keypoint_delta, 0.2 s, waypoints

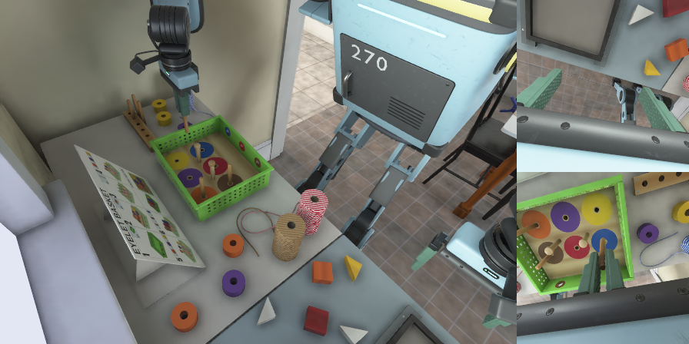R -167 460 618, -1 100 -1, -59 0 80, 9. L 344 460 170, 0 100 0, -68 0 73, 110. Base. Camera 1327, 4 75 67, 100 -6 0

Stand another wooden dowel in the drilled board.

R541502475497499507507499493 L500500500 B500500500
